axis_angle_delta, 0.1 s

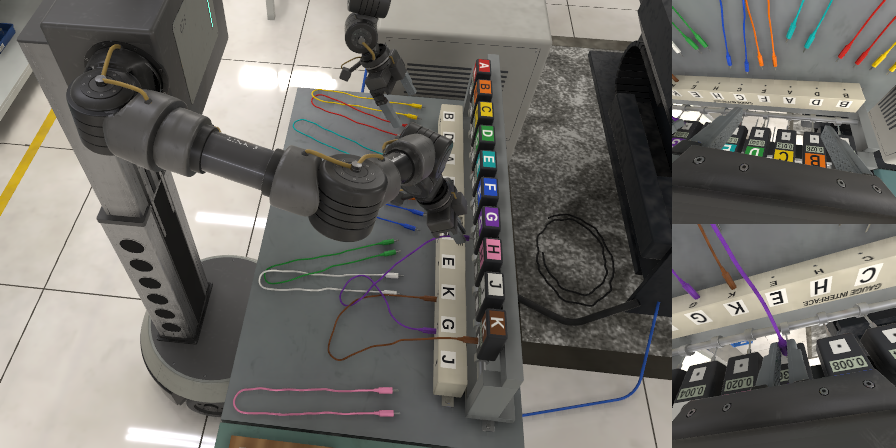R 660 -146 177, 50 -1 -87, 2 100 0, 11. L 527 178 225, 53 -14 -84, 25 97 0, 110. Base. Camera 473 -879 1178, -6 59 -81, 99 11 1

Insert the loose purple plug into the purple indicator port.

right position: 1.5 0.0 0.2; rotation: -0.04 -1.00 0.02 0.1; gripper: 0.0
left position: 0.0 0.0 0.0
base: 0.0 0.0 0.0
